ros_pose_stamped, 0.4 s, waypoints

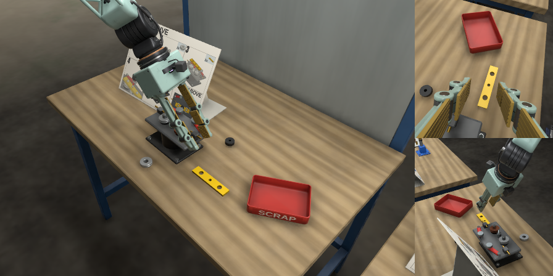R 837 -294 142, 11 -55 -83, -98 -18 0, 53. Camera 350 -854 802, 51 54 -67, 73 -69 0
pose: {position: {x: 0.8374, y: -0.2945, z: 0.1425}, orientation: {x: 0.735, y: -0.610, z: 0.228, w: 0.187}}
gripper: {position: 0.0532}

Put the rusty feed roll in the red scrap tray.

pose: {position: {x: 0.8541, y: -0.2072, z: 0.1583}, orientation: {x: 0.774, y: -0.554, z: 0.250, w: 0.178}}
